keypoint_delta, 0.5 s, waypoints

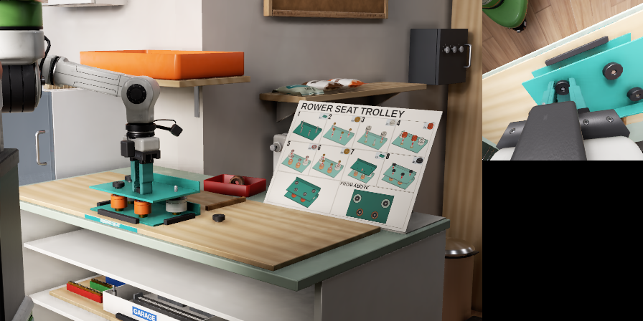R -233 362 1685, 0 100 0, -59 0 80, 27. Base. Camera 449, 0 17 98, 100 0 0

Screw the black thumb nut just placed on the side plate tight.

R501500500483501505517501496 B500500500
